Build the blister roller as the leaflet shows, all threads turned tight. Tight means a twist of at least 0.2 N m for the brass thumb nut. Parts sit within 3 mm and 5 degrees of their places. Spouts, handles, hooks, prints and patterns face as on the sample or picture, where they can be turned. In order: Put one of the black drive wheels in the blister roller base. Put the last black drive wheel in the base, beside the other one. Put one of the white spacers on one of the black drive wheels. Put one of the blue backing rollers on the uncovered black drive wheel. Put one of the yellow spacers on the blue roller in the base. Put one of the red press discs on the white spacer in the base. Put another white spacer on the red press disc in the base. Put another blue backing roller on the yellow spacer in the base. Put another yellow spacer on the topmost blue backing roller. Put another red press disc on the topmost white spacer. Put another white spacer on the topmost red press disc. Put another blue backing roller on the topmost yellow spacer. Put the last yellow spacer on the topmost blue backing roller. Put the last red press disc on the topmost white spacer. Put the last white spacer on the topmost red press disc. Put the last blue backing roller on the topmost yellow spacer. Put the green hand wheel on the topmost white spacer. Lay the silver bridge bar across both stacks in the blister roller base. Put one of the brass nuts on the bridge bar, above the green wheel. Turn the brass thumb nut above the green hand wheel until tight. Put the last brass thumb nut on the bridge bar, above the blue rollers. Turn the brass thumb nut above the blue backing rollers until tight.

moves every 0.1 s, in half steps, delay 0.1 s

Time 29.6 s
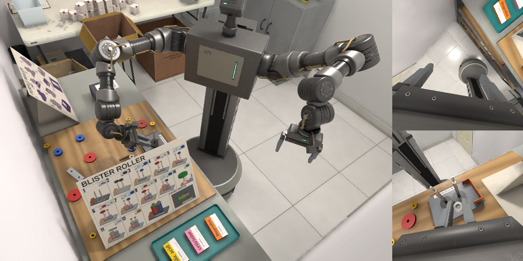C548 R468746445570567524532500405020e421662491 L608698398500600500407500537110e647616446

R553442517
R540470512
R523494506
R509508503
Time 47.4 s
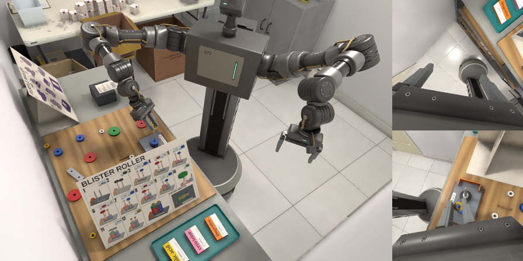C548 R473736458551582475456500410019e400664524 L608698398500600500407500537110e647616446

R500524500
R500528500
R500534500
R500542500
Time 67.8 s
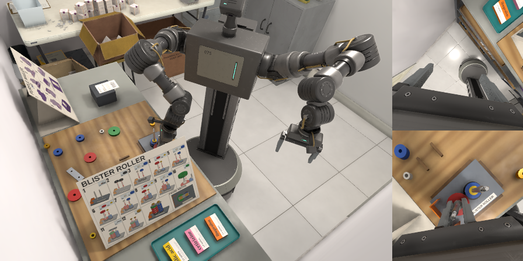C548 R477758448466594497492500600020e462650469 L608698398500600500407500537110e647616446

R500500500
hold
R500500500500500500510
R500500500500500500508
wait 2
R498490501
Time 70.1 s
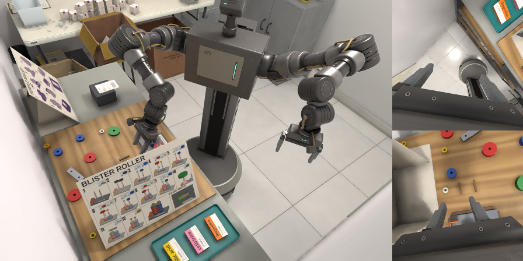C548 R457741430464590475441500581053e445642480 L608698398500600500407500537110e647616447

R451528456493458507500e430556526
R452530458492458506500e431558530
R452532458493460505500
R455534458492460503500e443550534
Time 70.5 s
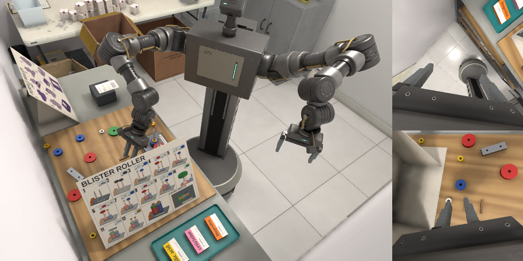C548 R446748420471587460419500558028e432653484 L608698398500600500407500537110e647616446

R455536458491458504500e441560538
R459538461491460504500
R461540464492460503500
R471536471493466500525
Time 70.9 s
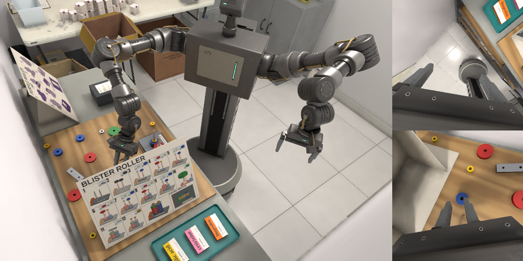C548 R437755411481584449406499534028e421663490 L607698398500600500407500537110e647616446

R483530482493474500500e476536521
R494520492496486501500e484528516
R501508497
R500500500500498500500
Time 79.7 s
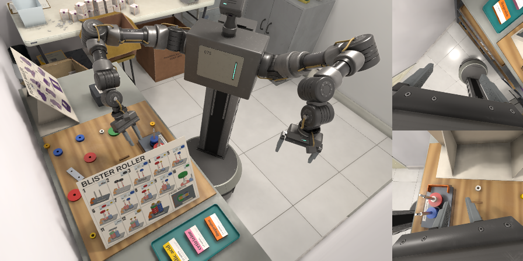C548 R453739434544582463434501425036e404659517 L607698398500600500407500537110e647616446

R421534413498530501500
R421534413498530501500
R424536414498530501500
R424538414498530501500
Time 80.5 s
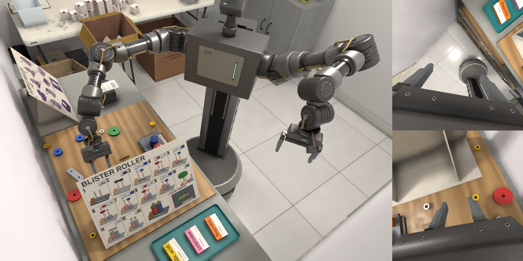C548 R423753400525582449410501457047e415674496 L607698398500600500407500537110e647616447

R463540460498514501500
R481526479498508501500
R493514493
hold
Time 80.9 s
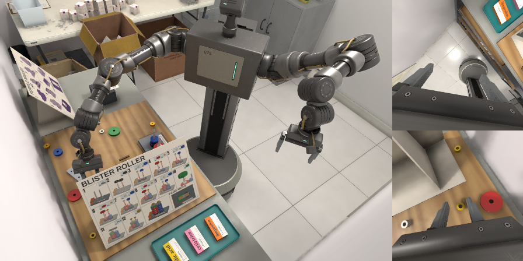C548 R415760391520582446406501466041e424683486 L607698398500600500407500537110e647616446

hold
hold
hold
hold
R500510500
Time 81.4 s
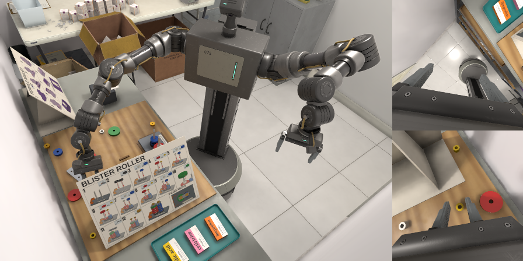C548 R415761391519582446406501467036e424684486 L607698398500600500407500537110e647616446

R500520500501500502500
R501530502
R500530500
R498526501
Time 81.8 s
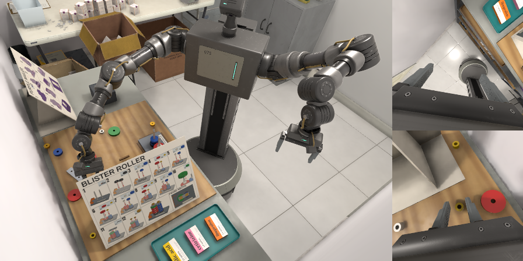C548 R415766391519582446406500467036e425686486 L608698398500600500407500537110e647616446

R500518500
hold
hold
hold
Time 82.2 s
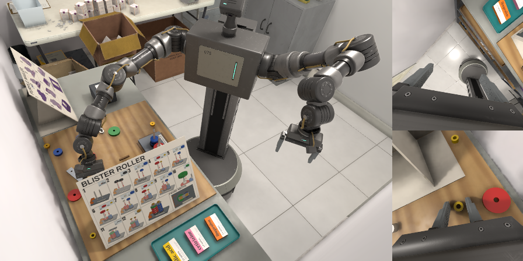C548 R415769391519582446406500467036e426689485 L607698398500600500407500537110e647616446

R500500500500500500464
hold
hold
hold
hold
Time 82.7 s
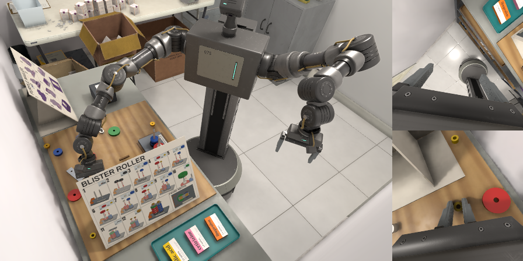C548 R415769391519582446406500467020e427689485 L607698398500600500407500537110e647616446

hold
R501492502
R502480503
R512464514500496500500
R529454536500488500500
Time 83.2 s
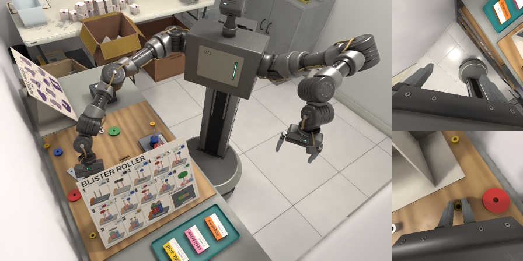C548 R415768391519582446405500467020e426688485 L607698398500600500407500537110e647616446

R548446557500480500500
R563444571499476498500
R570446578499472498500e452436564
R574450583502470499500e460440561 Le500500500
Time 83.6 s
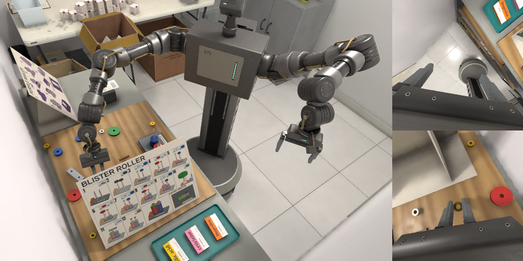C548 R421759398523582448409499459020e415677496 L607698398500600500407500537110e647616446

R574454583502470499500
R575460585502472499500
R575456582502472499500
R575458585502470499500
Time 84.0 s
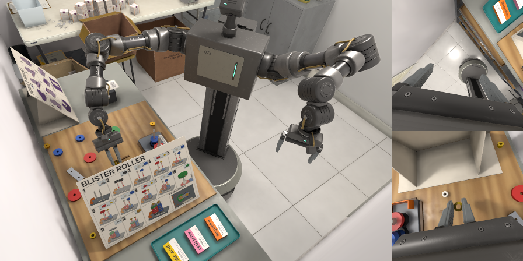C548 R437748417534582453420499441020e407667508 L608698398500600500407500537110e647616446

R576460586502468499500
R576464586502470499500e488468540
R578466585502470499500
R576468586502470499500
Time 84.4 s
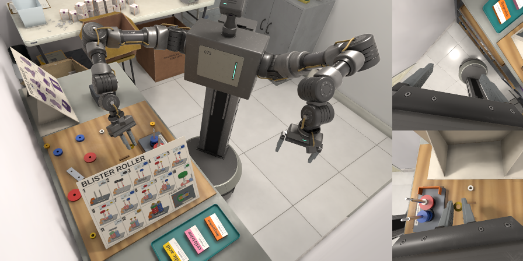C548 R452740434542582461433499426020e404660517 L607698398500600500407500537110e647616446

R575472585502470499500
R574478583500470500500
R562490569502476499500e497486514
R543502548502484499500
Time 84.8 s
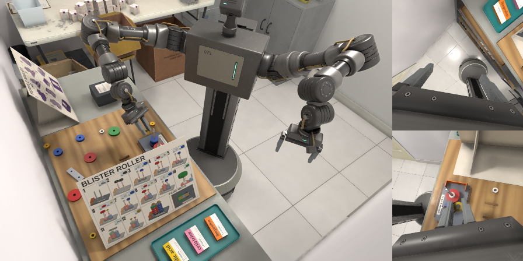C548 R467734451549582471449499414020e402657523 L607698398500600500407500537110e647616446

R522510526502490499500
hold
hold
R500500500
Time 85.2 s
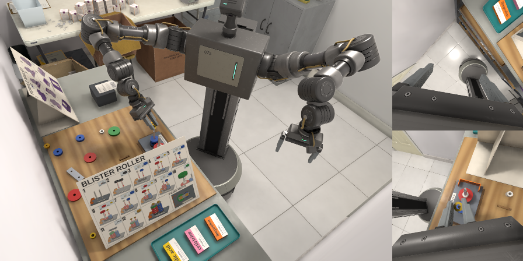C548 R472735458551582475456500410020e402656524 L608698398500600500407500537110e647616446

hold
hold
hold
R502504499
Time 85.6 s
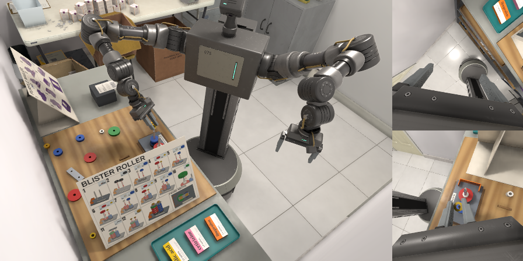C548 R472735458552582475456500410020e402656524 L608698398500600500407500537110e647616446

R502510499
R502516499
R500520500
R500524500
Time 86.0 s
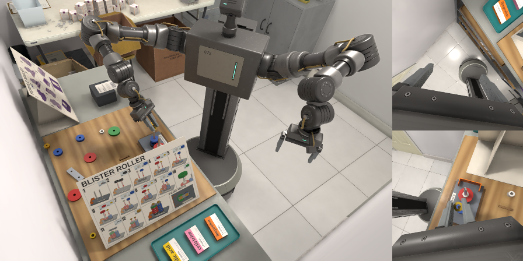C548 R473737457552582475456500410020e402657523 L608698398500600500407500537110e647616446

R500532500
R500540500
R498550501
R500554500
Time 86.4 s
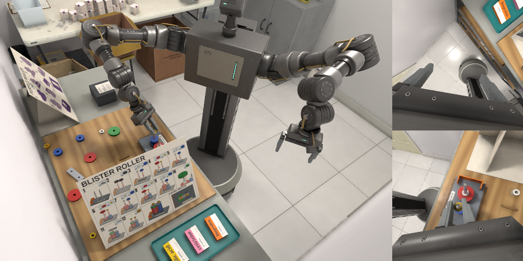C548 R473743458552582475457500410020e402661521 L607698398500600500407500537110e647616446

R500554500
R500540500e500520490
R500526500e502510492
R500510500
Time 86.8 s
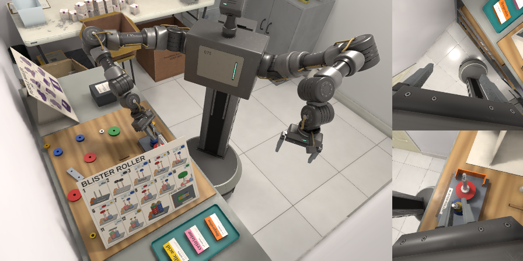C548 R473754457552582475456500410019e402667519 L607698398500600500407500537110e647616447

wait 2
R500500500
hold
R500500500500500500510
hold
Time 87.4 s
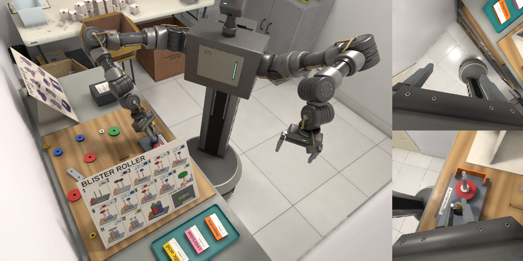C548 R473755457552582475456500410019e402668518 L607698398500600500407500537110e647616446

hold
hold
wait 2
R501490502
R501476502
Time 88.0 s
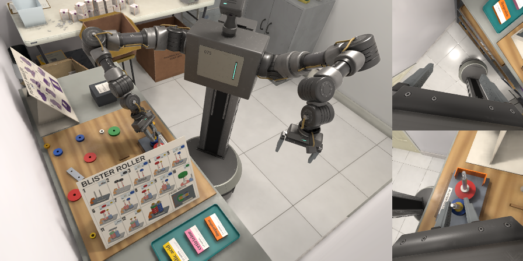C548 R473755457552582475456500410029e402668518 L607698398500600500407500537110e647616446

R500450500
R500420500
R497410499500502500500
R492424498500504500500
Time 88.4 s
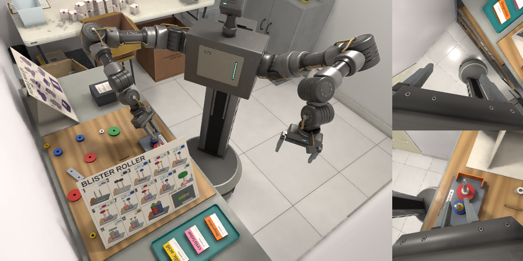C548 R473748458552582475456500410029e402662521 L607698398500600500407500537110e647616446

R476454493501512502540e500468522
R453480484503522505500
R434498477505532507500
R423508475505538507500
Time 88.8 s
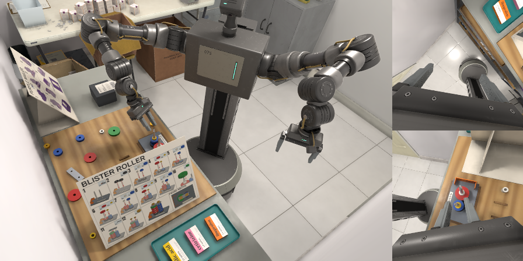C548 R468735456548583472449500414037e402656525 L608698398500600500407500537110e647616446

R418516476505540507500
R418520476506542505500
R418522476506542505500
R418522476506540505500e500504500
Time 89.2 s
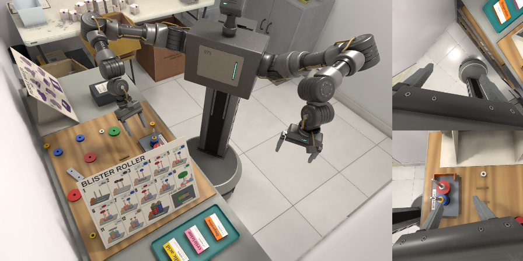C548 R452737451536586463428500431069e400657529 L607698398500600500407500537110e647616446

R417524474506540505460e501502497
R417526474506542505500e498516494
R418528476508542504500e498524489
R419530478508540504500
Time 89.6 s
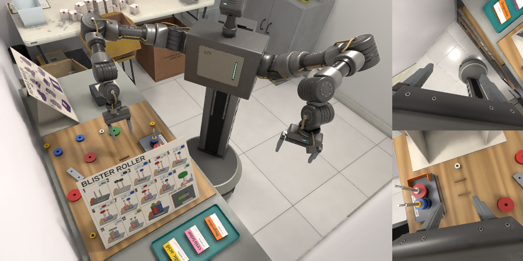C548 R436742446522588459411500454063e400659529 L608698398500600500407500537110e647616447

R418530476508540504500
R419532478507540503500
R417534477508542502500
R419536478508540502500
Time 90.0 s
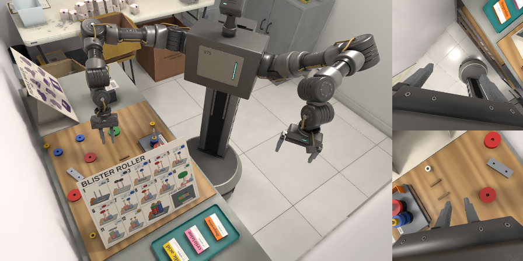C548 R419748441509591460402500480029e400662525 L607698398500600500407500537110e647616446

R421538476508540502500
R422542478508538502500
R434540482506532501540
R456538489503522501500
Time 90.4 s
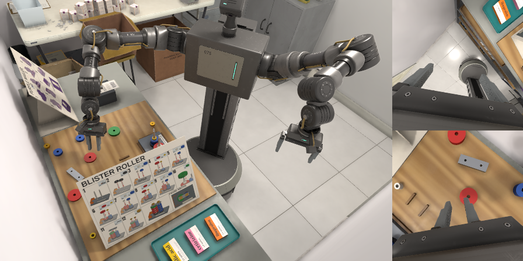C548 R403756436498593464400500508029e403667518 L607698398500600500407500537110e647616446

R477528494501512502500
R492512498500506500500
R499502498500502500500
hold
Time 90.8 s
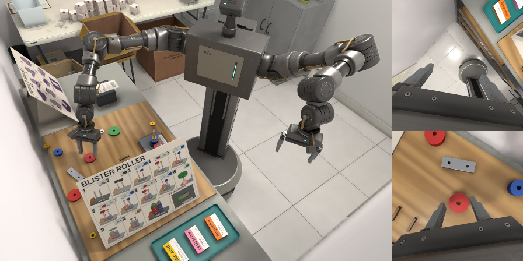C548 R397762434494594467402500519065e404671514 L607698398500600500407500537110e647616446

hold
hold
hold
R501510502
R501520502
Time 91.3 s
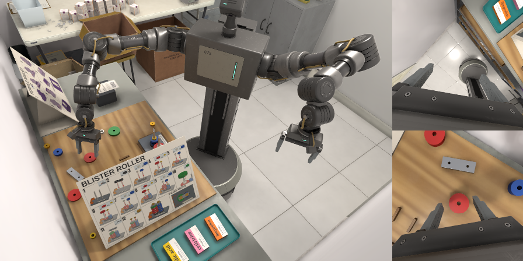C548 R397762434494594467402500519069e404671514 L607698398500600500407500537110e647616446

R501530502
R500530500
R500526500
R500518500
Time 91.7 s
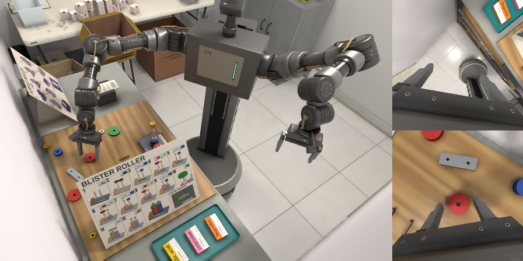C548 R397766434494594467402500519069e404674513 L608698398500600500407500537110e647616446

R500508500
hold
hold
R500500500500500500460
R500500500500500500460
